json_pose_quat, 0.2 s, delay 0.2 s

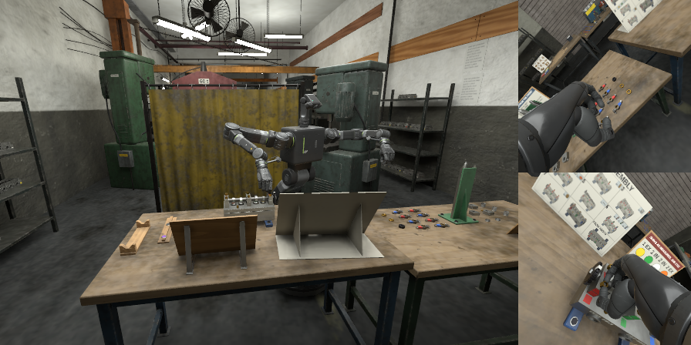R 287 -511 137, 6 -3 -100, 93 -35 6, 2, tips 18 34 105, 18 58 107, 6 43 72, -10 40 64, -21 39 58. L 412 359 204, 5 -5 -100, -77 63 -7, 12, tips 17 -28 107, 18 -66 108, 6 -43 74, -10 -40 66, -22 -39 60. Base. Camera 1312 -1234 590, -81 53 -26, 55 84 -1
{"right": {"position": [0.287, -0.511, 0.137], "rotation": [0.027, 0.823, 0.567, 0.017], "gripper": 0.002, "thumb": [0.018, 0.034, 0.105], "index": [0.018, 0.058, 0.107], "middle": [0.006, 0.043, 0.072], "ring": [-0.010, 0.040, 0.064], "little": [-0.021, 0.039, 0.058]}, "left": {"position": [0.412, 0.359, 0.204], "rotation": [0.013, -0.426, 0.904, -0.031], "gripper": 0.012, "thumb": [0.017, -0.028, 0.107], "index": [0.018, -0.066, 0.108], "middle": [0.006, -0.043, 0.074], "ring": [-0.010, -0.040, 0.066], "little": [-0.022, -0.039, 0.060]}, "base": [0.000, 0.000, 0.000]}

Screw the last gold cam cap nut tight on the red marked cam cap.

{"right": {"position": [0.286, -0.511, 0.138], "rotation": [0.028, 0.842, 0.538, 0.016], "gripper": 0.000, "thumb": [0.020, 0.050, 0.097], "index": [0.022, 0.041, 0.097], "middle": [0.006, 0.043, 0.067], "ring": [-0.010, 0.040, 0.060], "little": [-0.021, 0.040, 0.054]}, "left": {"position": [0.412, 0.360, 0.204], "middle": [0.006, -0.044, 0.073]}}
